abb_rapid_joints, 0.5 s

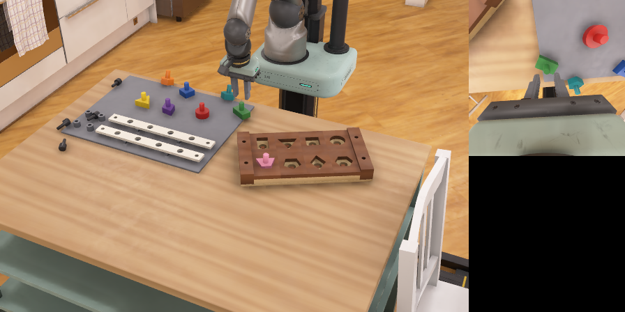R joints 2 14 0 133 0 40 -1, 366 -13 85, -12 0 -99, -2 -100 0, 28. Torso joints 480. Camera 1871 694 1098, -72 -35 -60, -43 90 -1
MoveAbsJ [1.7,14.0,-0.5,133.4,-0.4,39.7,-0.9], vmax, fine, tool0;
g_MoveTo 28.4;
Set_torso [479.8];

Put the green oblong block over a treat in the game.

MoveAbsJ [1.8,19.4,-0.4,134.2,-0.4,33.5,-1.0], vmax, fine, tool0;
